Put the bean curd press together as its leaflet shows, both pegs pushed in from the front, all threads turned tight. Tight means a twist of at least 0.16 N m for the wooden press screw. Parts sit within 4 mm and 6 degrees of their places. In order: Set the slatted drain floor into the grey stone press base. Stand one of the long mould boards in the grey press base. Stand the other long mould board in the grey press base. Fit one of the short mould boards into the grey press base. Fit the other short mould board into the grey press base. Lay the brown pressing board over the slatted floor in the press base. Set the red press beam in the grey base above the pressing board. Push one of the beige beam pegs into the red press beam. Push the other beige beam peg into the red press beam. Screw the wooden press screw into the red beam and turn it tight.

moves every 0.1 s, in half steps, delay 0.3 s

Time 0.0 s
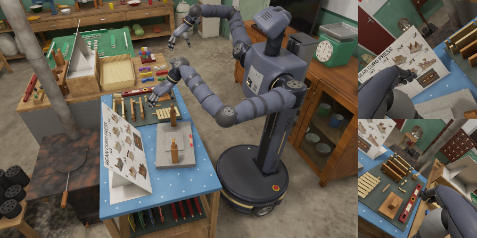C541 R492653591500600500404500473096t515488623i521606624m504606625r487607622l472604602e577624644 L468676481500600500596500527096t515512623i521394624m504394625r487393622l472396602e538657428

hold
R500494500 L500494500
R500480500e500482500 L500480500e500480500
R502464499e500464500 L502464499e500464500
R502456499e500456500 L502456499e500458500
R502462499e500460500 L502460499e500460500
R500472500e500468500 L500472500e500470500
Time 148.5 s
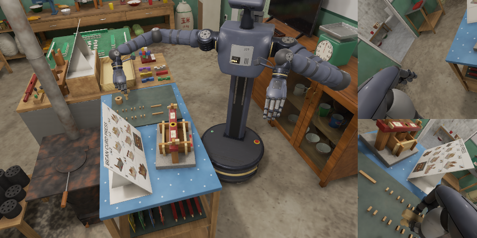C541 R407698543499600500529500404003t515532624i516556626m507544564r490541557l479541552e453645619 L588666449500600500537500593096t515512623i521394624m504394625r487393622l472396602e671650476

R568480429502466499500
R570478428500464500500
R571480430499464498500
R569480431499464498500
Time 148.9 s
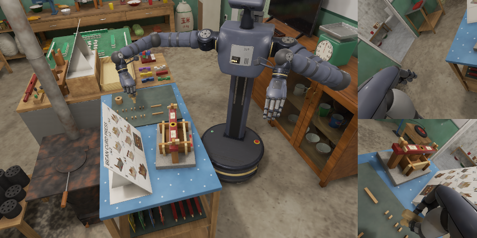C541 R422694527499600500554500416003t515532624i516556626m507545563r490543556l478542551e451648610 L588666449500600500537500593096t515512623i521394624m504394625r487393622l472396602e671650476

R568480429500464500500
R570480428500464500500
R570480428500466500500e507498412
R568478429500466500500e512492409
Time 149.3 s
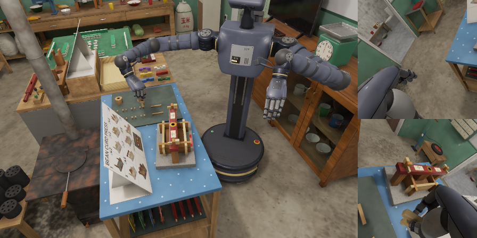C541 R439689510500600500577500437003t515532624i516556626m507545563r490543556l478542551e449652591 L588666449500600500537500593096t515512623i521394624m504394625r487393622l472396602e671650476

R569478431500464500500e519494405
R571480430500464500500e527496403
R570480428500466500500e534490400
R568480429500466500500e542484402
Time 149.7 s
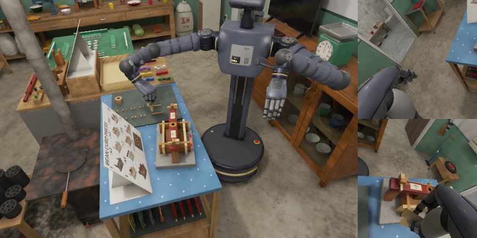C541 R455684494500600500592500460003t515532624i516556626m507545563r490543556l478542551e452651571 L588666449500600500537500593096t515512623i521394624m504394625r487393622l472396602e671650476

R569480431500464500500e552480403
R567486434500466500500
R557496442500472500500
R536510462500482500500
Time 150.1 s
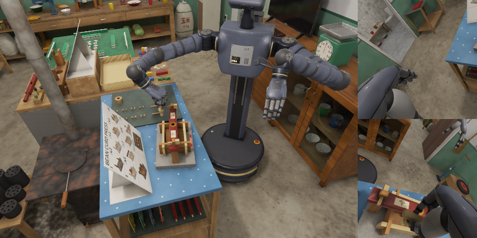C541 R470680478500600500599500486003t515532624i516556626m507545563r490543556l478542551e461648549 L588666449500600500537500593096t515512623i521394624m504394625r487393622l472396602e671650476

R518520483501490502500
R504516495
hold
hold
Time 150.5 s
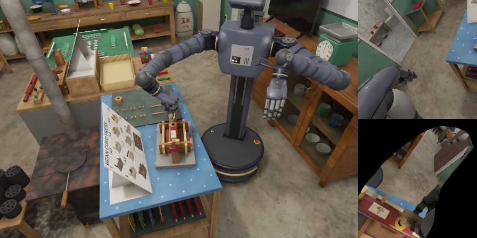C541 R481680467500600501600500504003t515532624i516556626m507545563r490543556l478542551e471647536 L588666449500600500537500593096t515512623i521394624m504394625r487393622l472396602e671650476

hold
R503508501498502501500
R502516504
R499518503497502499500
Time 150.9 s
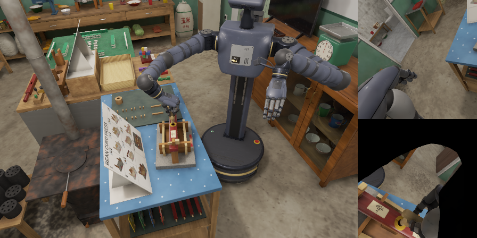C541 R481682467499600500600500505003t515532624i516556626m507545563r490543556l478542551e471647536 L588666449500600500537500593096t515512623i521394624m504394625r487393622l472396602e671650476

R500518500
R500520500
R502518499
R502510499500506500500
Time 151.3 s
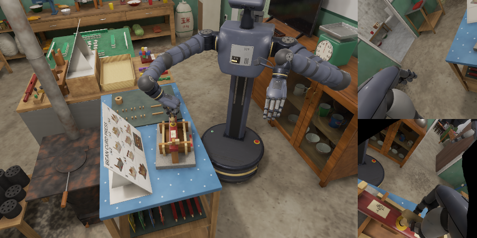C541 R481685467499600499600501504003t515532624i516556626m507545563r490543556l478542551e470650538 L588666449500600500537500593096t515512623i521394624m504394625r487393622l472396602e671650476

R500502500500514500500
R500500500500522500500
R500502500500528500500
R500502500500532500500e475500529
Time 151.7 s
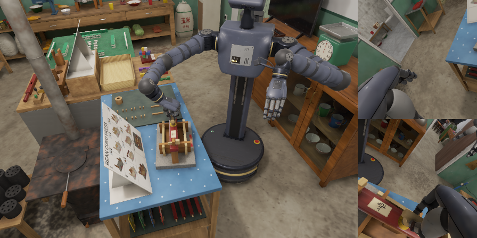C541 R481688467499600499600501502003t515532624i516556626m507545563r490543556l478542551e469651539 L588666449500600500537500593096t515512623i521394624m504394625r487393622l472396602e671650476

R500500500500534500500
R500500500500532500500
R500502500499528498500
R500502500499520498500
